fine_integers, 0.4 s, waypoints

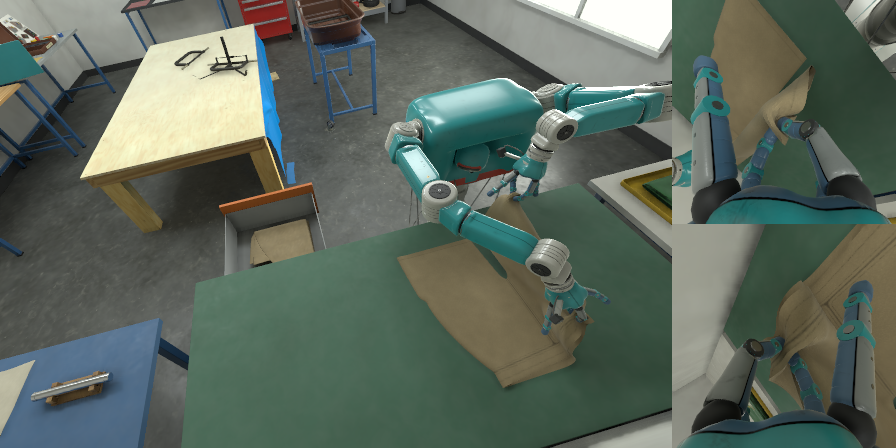R 708 -52 378, 42 42 -81, -90 10 -42, 1, tips 0 -6 123, 84 0 118, 0 8 122, -75 0 122. L 361 -37 480, 10 -30 -95, -99 -1 -10, 1, tips 0 0 121, 85 0 118, 0 -15 122, -83 0 119. Base. Camera 914 -622 1190, -65 5 -76, 22 97 -12
70787,-5187,37763,-17721,17760,-29,72,0,-631,12326,8394,0,11824,0,780,12212,-7534,0,12172,36096,-3688,47966,20922,-21066,4294,96,0,-49,12145,8465,0,11778,0,-1485,12227,-8291,0,11889,0,0,0

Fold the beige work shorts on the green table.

70749,-4966,37738,-17798,17684,16,0,0,1850,10452,8488,0,11793,0,-2388,9544,-7541,0,12166,36049,-3613,47951,21022,-20983,4295,0,0,-2102,10418,8504,0,11755,0,1735,9866,-8501,0,11711,2,-3,5
